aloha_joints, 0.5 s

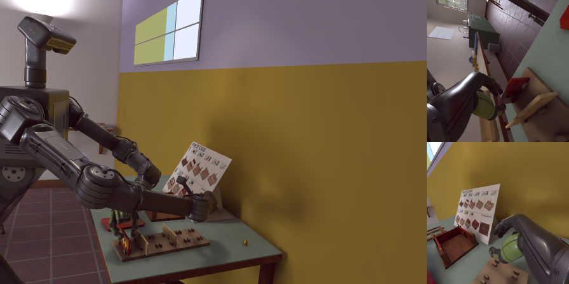R joints 59 33 -72 54 -30 52 133, 584 -97 124, -24 77 -59, 79 51 34, 30, tips 15 25 124, 24 70 126, 6 70 126, -10 40 66, -22 39 60. L joints 58 2 -82 77 101 -56 -116, 355 -206 68, 22 -61 -77, 94 33 0, 23, tips 15 -28 124, 24 -66 126, 7 -66 125, -10 -41 66, -22 -39 60. Torso joints 454. Base. Camera 389 -1193 535, 21 97 -15, 98 -20 10
[1.010, 0.041, -1.429, 1.351, 1.764, -0.985, -2.020, 0.24, 0.015, -0.028, 0.124, 0.024, -0.066, 0.126, 0.007, -0.066, 0.125, -0.010, -0.041, 0.066, -0.022, -0.039, 0.060, 1.035, 0.582, -1.255, 0.936, -0.516, 0.899, 2.318, 0.31, 0.015, 0.025, 0.124, 0.024, 0.070, 0.126, 0.006, 0.070, 0.126, -0.010, 0.040, 0.066, -0.022, 0.039, 0.060, 0.454, 0.000, 0.000, 0.000]

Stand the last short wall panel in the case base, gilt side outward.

[0.992, 0.032, -1.452, 1.308, 1.778, -0.962, -2.066, 0.24, 0.016, -0.028, 0.124, 0.023, -0.066, 0.126, 0.007, -0.066, 0.125, -0.010, -0.041, 0.066, -0.021, -0.039, 0.060, 1.034, 0.580, -1.255, 0.934, -0.516, 0.900, 2.317, 0.31, 0.015, 0.024, 0.124, 0.024, 0.069, 0.126, 0.006, 0.070, 0.125, -0.010, 0.040, 0.066, -0.021, 0.039, 0.060, 0.455, 0.000, 0.000, 0.000]
